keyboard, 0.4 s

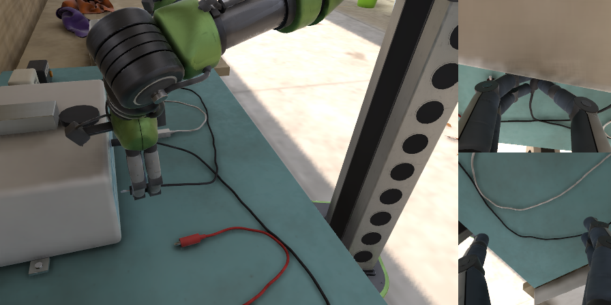R -142 276 805, -3 100 -2, -98 -2 19, 126, tips 0 -75 146, 12 74 147, -12 74 147. L -113 348 391, 1 100 1, -42 0 91, 6, tips 0 13 144, 12 -10 146, -12 -11 146. Base. Camera 412, 3 58 81, 100 -6 0

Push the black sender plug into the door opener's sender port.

L> a10 s4 x6
